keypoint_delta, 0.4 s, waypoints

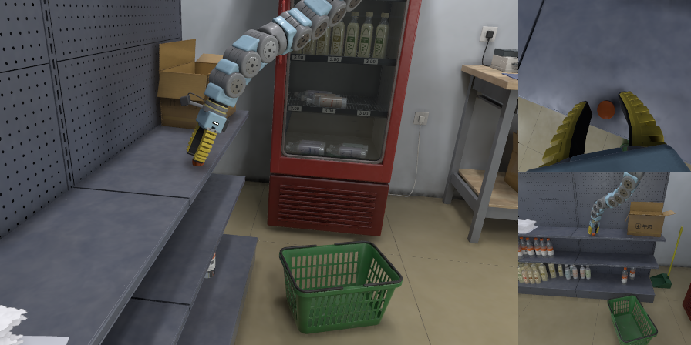R -163 387 1067, -38 91 -18, -42 0 91, 48. Base. Camera 1168, 1 37 93, 100 -4 0

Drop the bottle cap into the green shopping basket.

R501511501498500503502500495 B500500500
